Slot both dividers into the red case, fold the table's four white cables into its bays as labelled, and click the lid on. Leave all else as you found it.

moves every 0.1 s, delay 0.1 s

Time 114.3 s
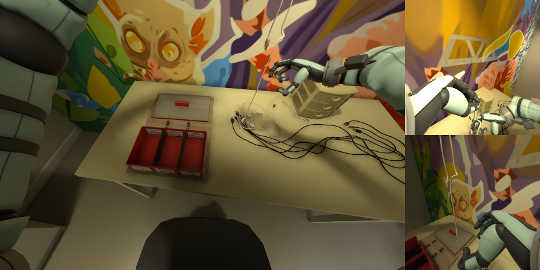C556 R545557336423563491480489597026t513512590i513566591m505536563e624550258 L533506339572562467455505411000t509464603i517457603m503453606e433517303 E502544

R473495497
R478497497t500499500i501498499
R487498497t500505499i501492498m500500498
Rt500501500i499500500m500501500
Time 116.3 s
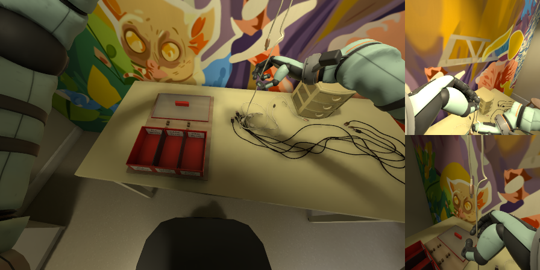C556 R533555335423563491480489597002t514527591i516546592m505536562e621549265 L533506339572562467455505411000t509464603i517457603m503453606e433517303 E502544

Rt500504500i500495499
Rt500504500i501495499
Rt500505500i501496499
R499498499t500505500 L497499498
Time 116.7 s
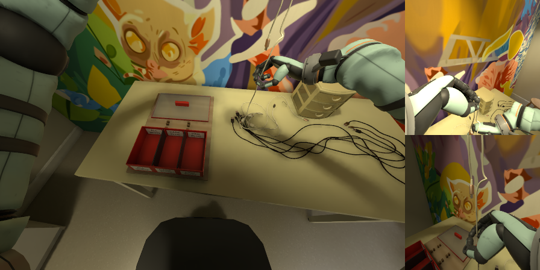C556 R533555335423563491480489597000t514531591i516541592m505536562e621549265 L533506339572562467455505411000t509464603i517457603m503453606e433517303 E502544

R499496499502499499500t500505499 L487503499
R499494499505498498500t500506499 L475507500
R499493500507498497500t501506499 L464511500
R500492500508497496500t501506499 L457515500
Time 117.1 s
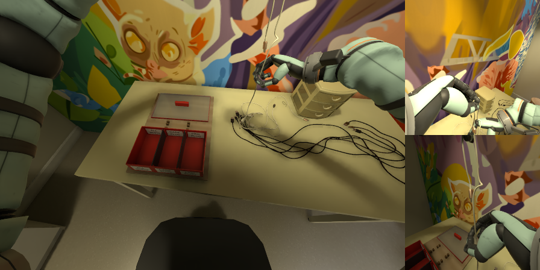C556 R533554336424565492478486596000t514533592i517541592m505537562e621549265 L528508339572562468456505411000t509464603i517457603m503453606e427519303 E502544

R500491499509496495500t501507499i500497498 L455521500500499499500
R501491499510496495500t501503498i500498498 L457527500499499499500
R501490499510496495500t502507495i501493495m500500499 L462534501499498499500
R501490500510496495500t503513490i503487490m500500497 L468540502499497498500
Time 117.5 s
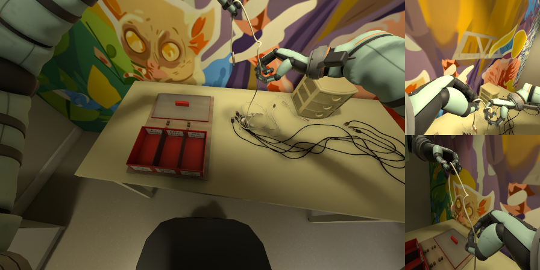C556 R534551336429570498472474592000t514535593i516543593m505537562e621549265 L510518339573561469457505410000t509464603i517457603m503453606e410528299 E502544

R501491500510496495500t504519486i504482485 L475544502498497498500
R501491500510496495500t504519486m500500497 L484547501498497499500
R501490499510496495500m500500497 L495548501499497499500
R502491499510496496500 L504548500
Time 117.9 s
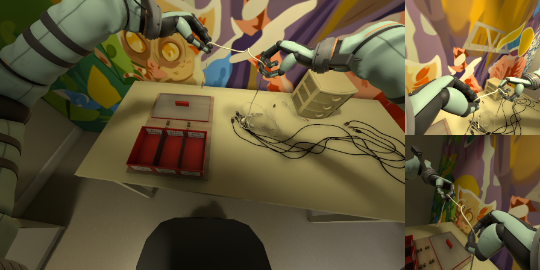C556 R535547337435576506463462585000t514536591i516542592m505537559e621549266 L499540341577558472463505407000t509464603i517457603m503453606e398544293 E502544

R502491499510496496500m500500497 L514545500
R502491500510496495500 L523540499
R502491500511496495500m500500497 L530533499
R502490499511496495500 L533526499
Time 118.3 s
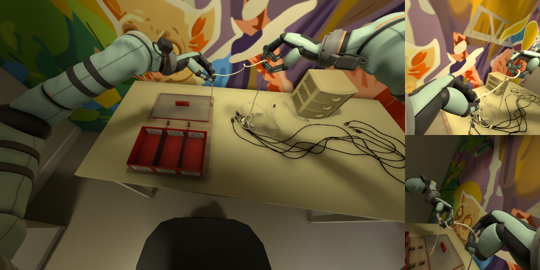C556 R536544337440579513456454577000t514536591i516542592m505537556e621549266 L505558341577557472463505407000t509464603i517457603m503453606e401553294 E502544

R501491499509496496500m500500498 L534520498
R500492499508496496500m500501498 L534515498
R500493499507497497500 L529511498
R500494499506498498500 L521508498
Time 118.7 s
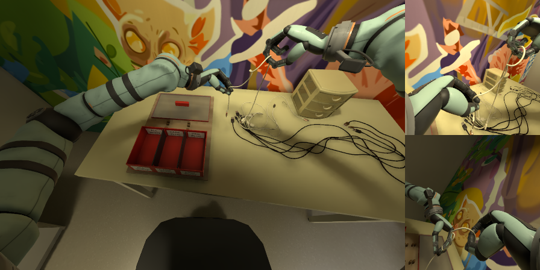C556 R537541338444580521448446566000t514536591i516542592m505537554e620550266 L520568341577557472463504407000t509464603i517457603m503453606e412559298 E502544

L511503499
R499498498501500499500
hold
hold
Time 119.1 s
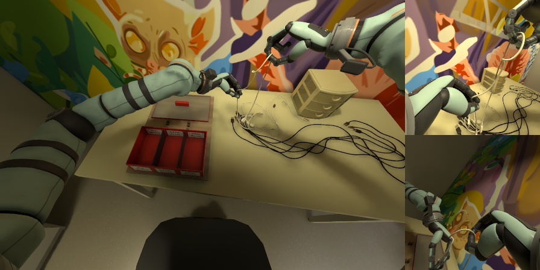C556 R537540338445580524445444562000t514536591i516542592m505538553e620550266 L526571341577558472463504407000t509464603i517457603m503453606e417561300 E502544

R499498499
hold
hold
hold
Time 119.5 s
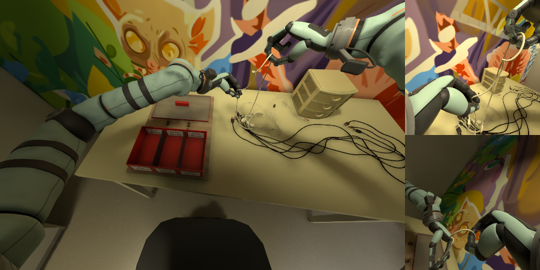C556 R537540338446580524445444562000t514536591i516542592m505538553e620550266 L526571341577558472463505407000t509464603i517457603m503453606e417561300 E502544

hold
hold
hold
hold
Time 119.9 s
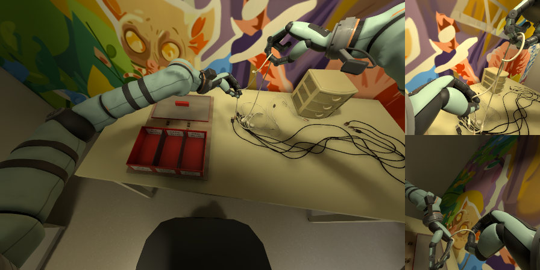C556 R537540338446580524445444562000t514536591i516542592m505538553e620550266 L526571341577558472463505407000t509464603i517457603m503453606e417561300 E502544

hold
hold
hold
hold
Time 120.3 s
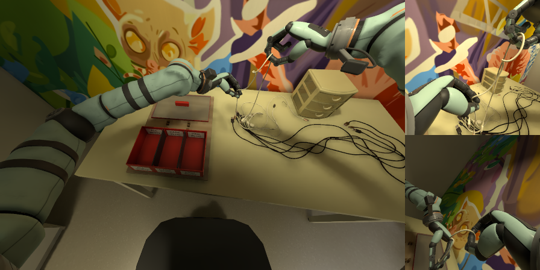C556 R537540338446580524445444562000t514536591i516542592m505538553e620550266 L526571341577558472463505407000t509464603i517457603m503453606e417561300 E502544

hold
hold
hold
hold
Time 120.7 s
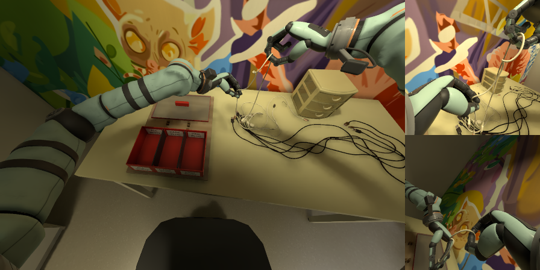C556 R537540338446580524445444562000t514536591i516542592m505538553e620550266 L526571341577558472463505407000t509464603i517457603m503453606e417561300 E502544

hold
hold
Lt500506502i500499501m500498500
Lt503566487i501469502m500456496
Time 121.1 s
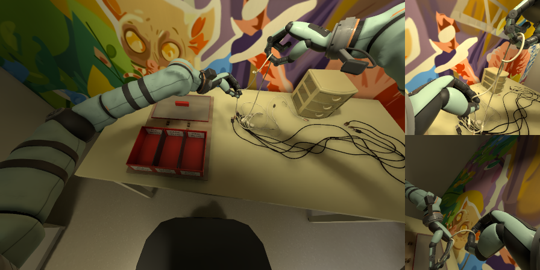C556 R537540338446580524445444562000t514536591i516542592m505538553e620550266 L526571341577558472463505407000t509464603i517457603m503453606e417561300 E502544

Lt505578469i502441492m501428475
Lt504558477i500442486m501444481
Lt502520489i499464486m501477488
Lt497520492i499483489m500497498
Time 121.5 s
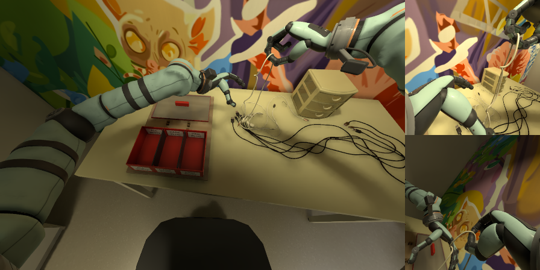C556 R537540338446580524445444562000t514536591i516542592m505538553e620550266 L526571341577558472463505407081t516513597i519400597m504389590e417561300 E502544

Lt498513493
hold
Lt500501498
Lt498500498
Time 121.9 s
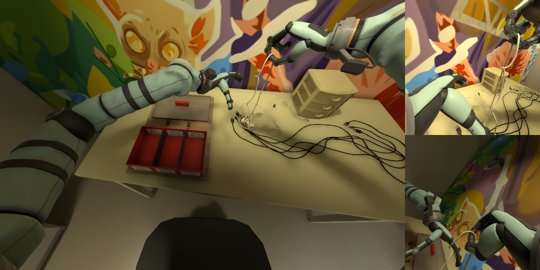C556 R537540338446580524445444562000t514536591i516542592m505538553e620550266 L526571341577558472463505407081t513531591i518390590m504389590e417561300 E502544

Lt499500498
L500499498t500500499
L504502497
L509505495
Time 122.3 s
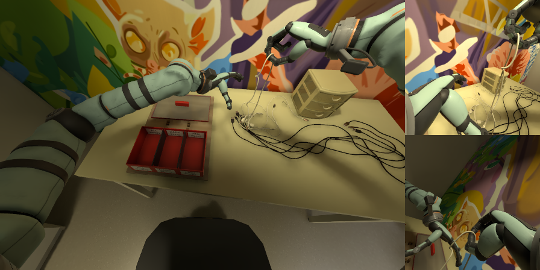C556 R537540338446580524445444562000t514536591i516542592m505538553e620550266 L526571341577558472463505407081t512531588i518390589m504389590e417561300 E502544

L507503496
L502500498
hold
hold
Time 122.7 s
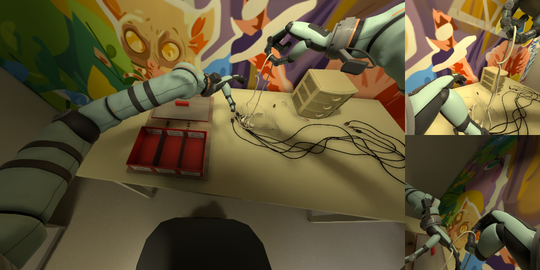C556 R537540338446580524445444562000t514536591i516542592m505538553e620550266 L529573340577558472463505407081t513531588i518390589m504389590e419562300 E502544

hold
hold
hold
hold
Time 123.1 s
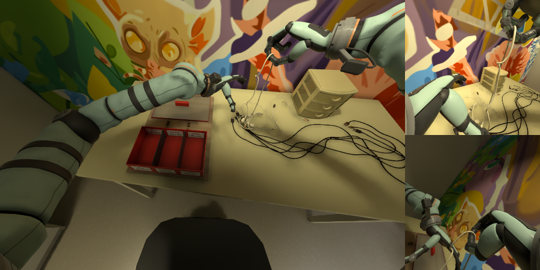C556 R537540338446580524445444562000t514536591i516542592m505538553e620550266 L529573340577558472463505407081t513531588i518390589m504389590e420562300 E502544

hold
hold
hold
hold
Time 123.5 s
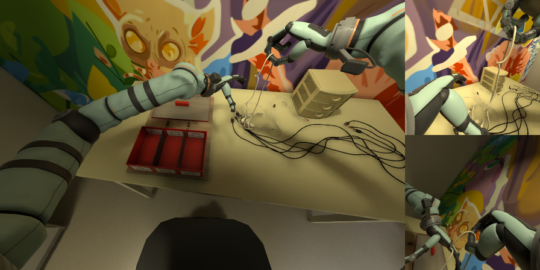C556 R537540338446580524445444562000t514536591i516542592m505538553e620550266 L529573340577558472463505407081t513531588i518390589m504389590e420562300 E502544

hold
hold
hold
hold
hold
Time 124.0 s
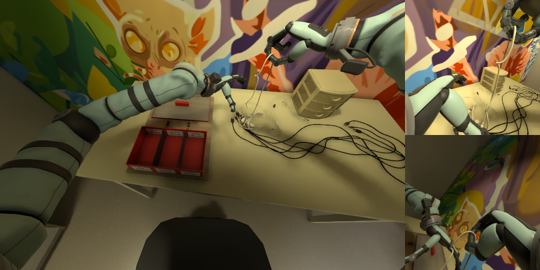C556 R537540338446580524445444562000t514536591i516542592m505538553e620550266 L529573340577558472463505407081t513531588i518390589m504389590e420562300 E502544

L509504496
L519510493
L526514490
L529516489
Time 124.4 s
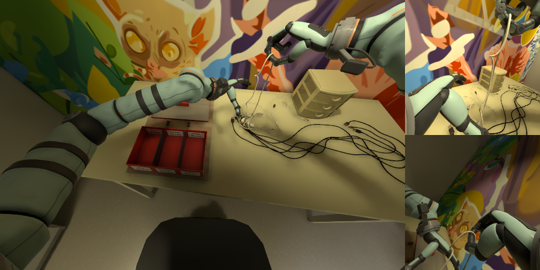C556 R537540338446580524445444562000t514536591i516542592m505538553e620550266 L534576338577557472463504407081t513531588i518390589m504389590e423564300 E502544

L527514490
L521511492501499499500
L511505494
L503500497
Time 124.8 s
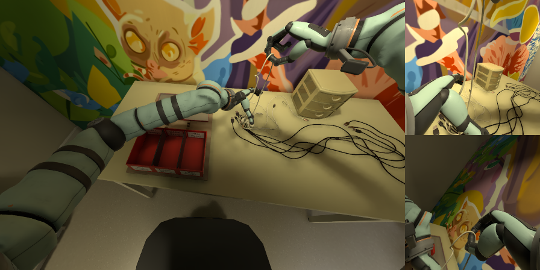C556 R537540338446580524445444562000t514536591i516542592m505538553e620550266 L545582335577557473464505407081t513531588i518390589m504389590e433569300 E502544

hold
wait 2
Lt492494507i501505506m500505507
Lt493486511m500508507
Lt492482511i501515508m499513506
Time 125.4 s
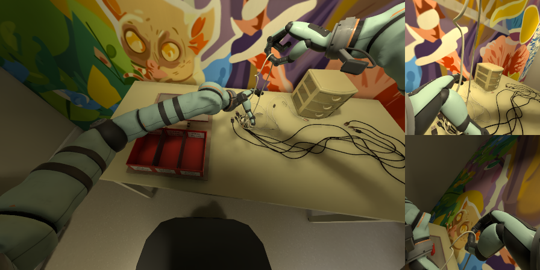C556 R537540338446580524445444562000t514536591i516542592m505538553e620550266 L546583335578557473464505407081t512530590i518390590m504389592e434570299 E502544

Lt495481508i501515508m499513506
Lt498473508i503516507m498513505
Lt501467506i503511505m499511505
Lt504467503i501513504m499512504
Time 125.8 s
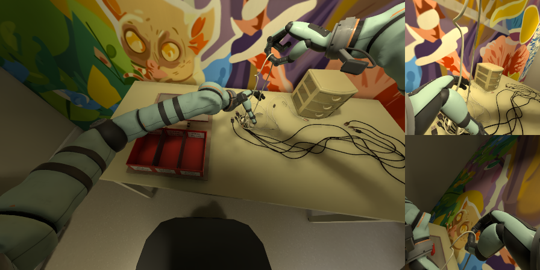C556 R537540338446580524445444562000t514536591i516542592m505538553e620550266 L546582335578557473464505407081t503507603i520407601m502405600e434570299 E502544

Lt504474500i500513503m500512503
Lt503483499i499512503m500512503
Lt503487498i499511502m501512502
Lt503490497i499511501m501512501
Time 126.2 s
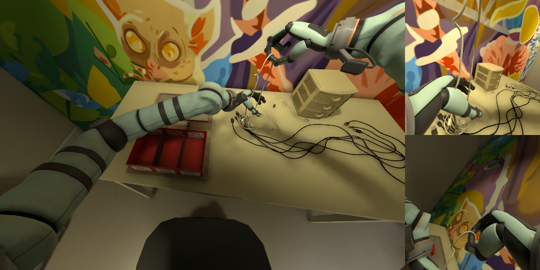C556 R537540338446580524445444562000t514536591i516542592m505538553e620550266 L546582335578557473464505407037t507472606i521424606m502421605e434570299 E502544

Lt502493497i499512500m501513500
Lt501495498i499512501m500512500
Li499510500m500512500
Li499511499m500512499
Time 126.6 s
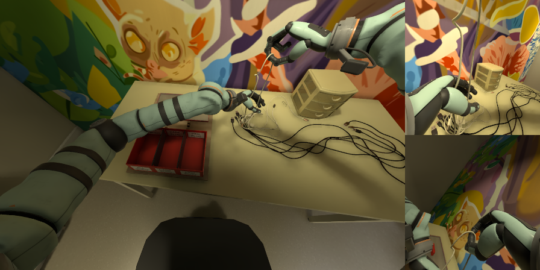C556 R537540338446580524445444562000t514536591i516542592m505538553e620550266 L546582335578557473464505407015t510463603i520436606m503435606e434570299 E502544

Li499513498m501512498
Li499511498m501512497
Li499511498m501512497
Li499508498m500510497
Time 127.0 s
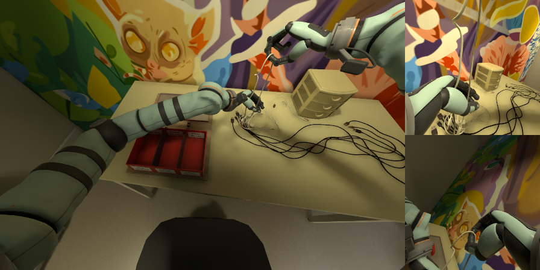C556 R537540338446580524445444562000t514536591i516542592m505538553e620550266 L546582335578557473464505407000t510462603i518452605m504451604e434570299 E502544

hold
hold
hold
Lm501503498
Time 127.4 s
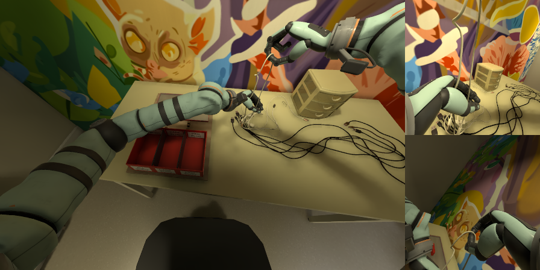C556 R537540338446580524445444562000t514536591i516542592m505538553e620550266 L546582335578557473464505407000t510464603i518457604m503456603e434570299 E502544

hold
hold
R499499499 L497498499
R499503499499500501500 L487496500501500502500
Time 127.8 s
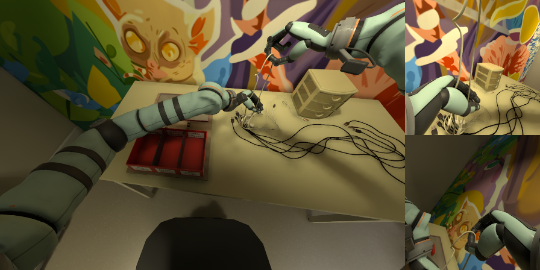C556 R537540338446580524445444562000t514536591i516542592m505538553e620550266 L546582335578557473464505407000t510464604i518457604m504457602e434570299 E502544

R499509499497500502500 L475493502502500504500
R498514498496500503500 L464490503503500506500
R498517498496500504500 L458488504504500507500
R499510499497500503500 L472491502
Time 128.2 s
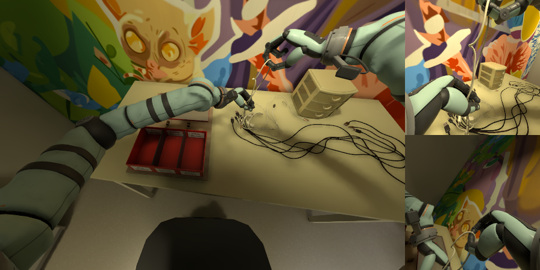C556 R537545338442579521447445565000t514536591i516542592m505538553e620554265 L533580337574563476464506407000t510464604i518457604m504457602e422565299 E502544

R499502499 L491496500501500502500
hold
R500499499 L500499498
hold
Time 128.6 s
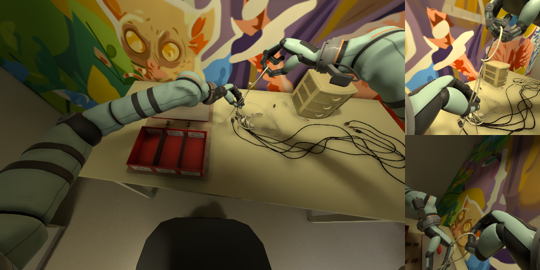C556 R537548338441578519449445566000t514536591i516542592m505538553e620555265 L529579337572566477464507407000t510464604i518457604m504457602e420564299 E502544

hold
hold
hold
R499513499499500501500 L483494501502500503500
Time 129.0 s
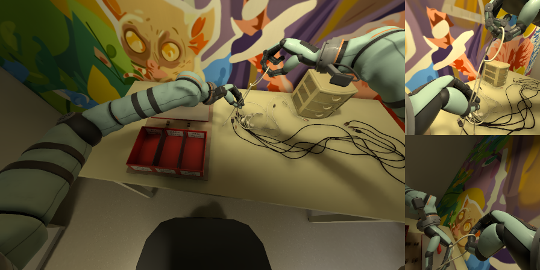C556 R537548338441578519449445566000t514536591i516542592m505538553e620555265 L529579337572566477464507407000t510464604i518457604m504457602e420564299 E502544

R499527499498500502500 L467489503504500507500
R498531498498500502500 L461487503504500508500
R498533498498500502500 L463487503504500508500
R499539499 L474489501505500509500
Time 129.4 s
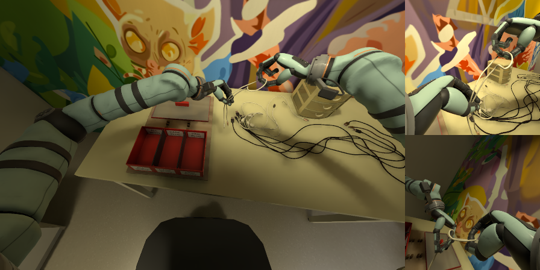C556 R537557338439577517450446567000t514536591i516542592m505538553e620561262 L518576338566572480464508407000t510464604i518457604m504457602e411558298 E502544

R500545499499500500500 L486490500506500509500
R500547499 L492490500506501509500
R500545499 L494490499505501509500
R499538499 L495491499505501508500
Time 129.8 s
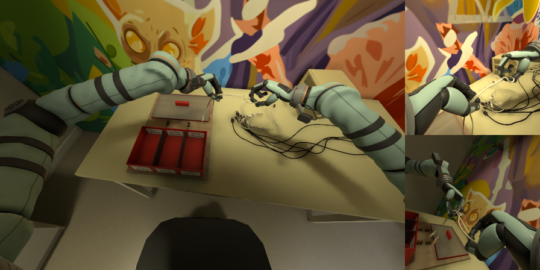C556 R537577338438577516450446568000t514536591i516542592m505538553e618573258 L509572339556582487462511408000t510464604i518457604m504457602e407551298 E502544

R499528499 L495493499504500506500
R500515499 L497495499502500504500
hold
hold
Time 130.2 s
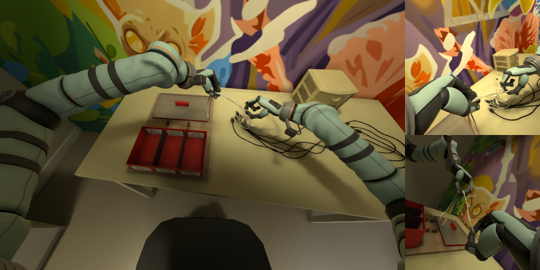C556 R537590338438577516450446568000t514536591i516542592m505538553e615581255 L508570340548587491460512409000t510464604i518457604m504457602e407547299 E502544

hold
hold
hold
R499498498
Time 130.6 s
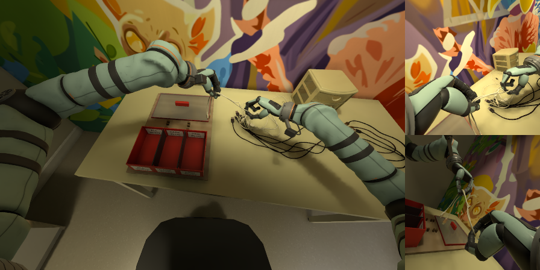C556 R537590338438577516450446568000t514536591i516542592m505538553e615581255 L508570340547588491460512409000t510464604i518457604m504457602e407546299 E502544

L500499499
hold
hold
hold
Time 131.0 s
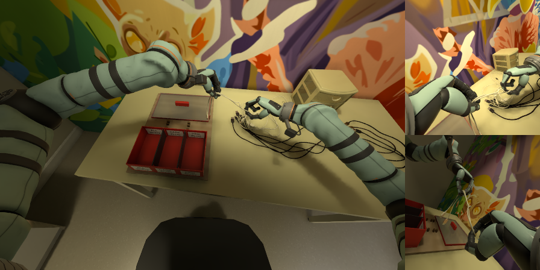C556 R537590337438577516450446568000t514536591i516542592m505538553e615581255 L508570340547588491460512409000t510464604i518457604m504457602e408547299 E502544

hold
hold
hold
hold
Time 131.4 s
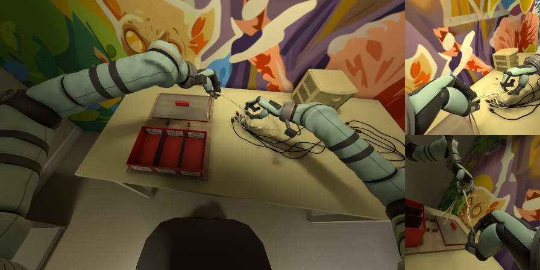C556 R537590337438577516450446568000t514536591i516542592m505538553e615581255 L508570340547588491460512409000t510464604i518457604m504457602e408547299 E502544

Rt500509497i502487494
Rt489483508i501504504
Rt489483508i501513506
Rt491483507i501513506
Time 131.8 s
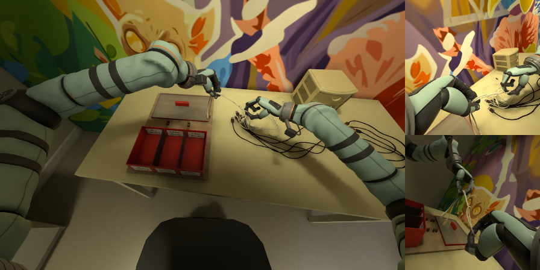C556 R537590337438577516450446568000t509530596i517542594m505538553e615581255 L508570340547588491460512409000t510464604i518457604m504457602e408547299 E502544

Rt495489504i501514505
Rt498493503i501509504
Rt498496502i500508503
Rt499497501i500506502
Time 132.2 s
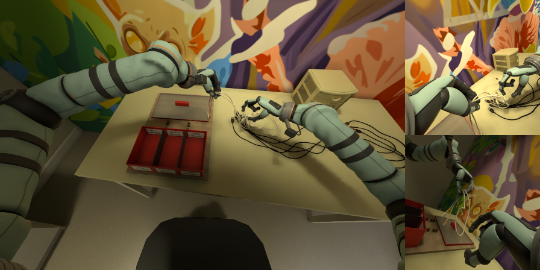C556 R537590337438577516450446568020t502515601i518558601m505538553e615581255 L508570340547588491460512409000t510464604i518457604m504457602e408547299 E502544

Rt499497501i500505502
Ri500504502
Ri500504502
Rt500499500i500504501
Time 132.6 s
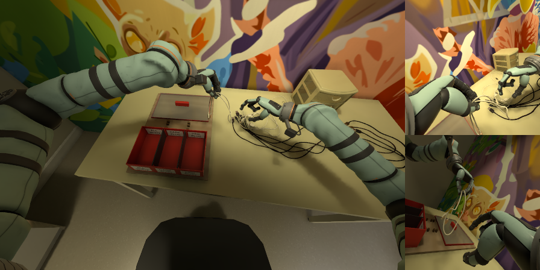C556 R537590337438577516450446568027t501512603i518565604m505538553e615581255 L508570340547588491460512409000t510464604i518457604m504457602e408547299 E502544

Ri500504501
hold
hold
hold
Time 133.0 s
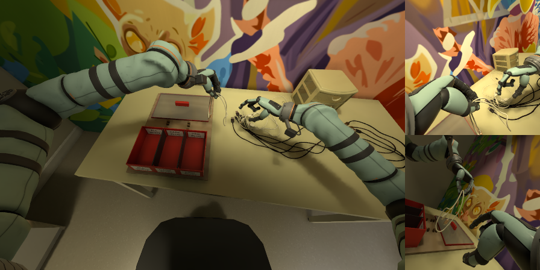C556 R537590337438577516450446568030t501511603i518570605m505538553e615581255 L508570340547588491460512409000t510464604i518457604m504457602e408547299 E502544

hold
hold
R507499499t509492499i495505493m500499510 L495498493501505500500
R514499500501500498500t511494495i495500487 L491497488503511501500
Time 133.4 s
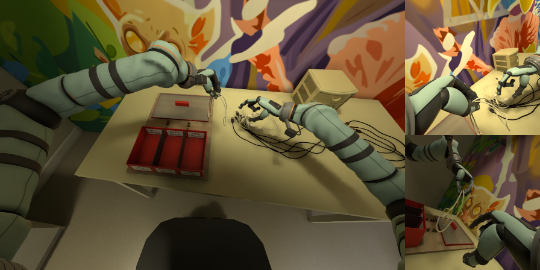C556 R537590337438577516450446568030t501511603i518570605m505538553e615581255 L508570340547588491460512409000t510464604i518457604m504457602e408547299 E502544

R516500502502500494500t510500488i496497488 L488496484504515502500
R516502504502500491500t505504489i499493493 L485496481504518503500
R516503508503500487500t502508492i501491497 L482496478504522504500
R514505512504500482500t501508497i501491499 L480496475504525504500
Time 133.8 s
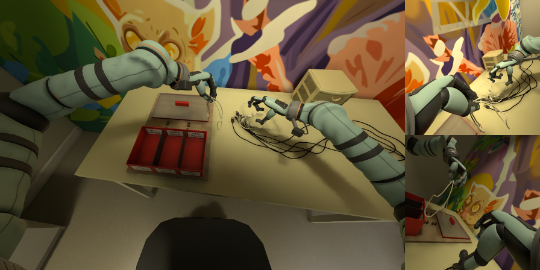C556 R544591339444581518446449567030t513509594i513567592m505537562e617578254 L503569333542590486442515420000t510464604i518457604m504457602e401546296 E502544

R510508516505500478500t501511499i501489500 L480495474505526504500
R507509518506500475500t502510500i501495500 L481495474505525504500
R505509519506500473500t501508500i501495500 L482496476504523504500
R505510520506500473500 L484496479504520503500
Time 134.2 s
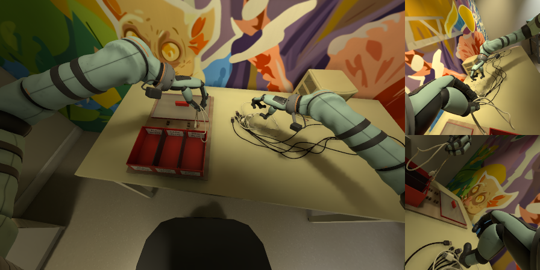C556 R550596346472593524432463563014t514520591i514556592m505537563e617572260 L494568322530593480416516448000t510464604i518457604m504457602e395545292 E502544

R504511519506501474500t499497499i500496499 L487497482503517503500
R503512517506501476500t500501498i501491497m500500498 L490497486502514503500
R503514515505500479500t500501500i500499500m500499500 L494497492501508501500
R502517512504500483500i500502501m500500501
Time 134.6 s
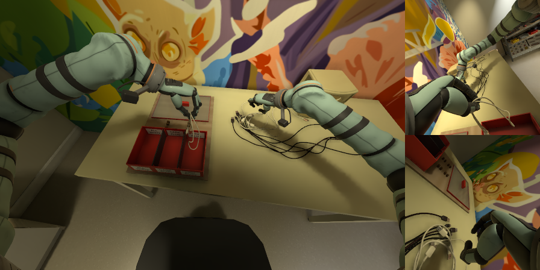C556 R553602355509594532422486561009t514522590i515551591m505537562e612569270 L488567315520596479405514473000t510464604i518457604m504457602e392545290 E502544

R502518508503500488500t500502501m500500501
R501517505503500492500
R500516501502500495500
R499513499
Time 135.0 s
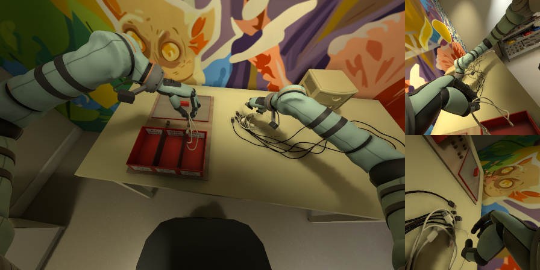C556 R555610360527589537421499561006t514525591i515553592m505536563e607572273 L488567314520596478404514475000t510464604i518457604m504457602e392545289 E502544

R499507499
hold
hold
hold
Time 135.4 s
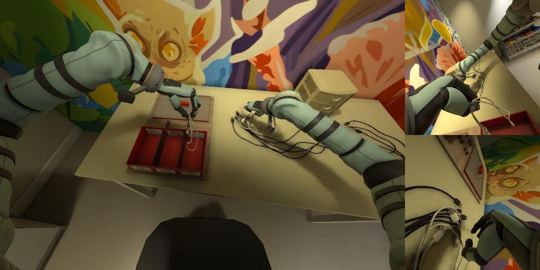C556 R555614360529588538421500561006t514526591i515553592m505536563e606574273 L488567314520596478404514475000t510464604i518457604m504457602e392545289 E502544

hold
hold
R501498499
hold
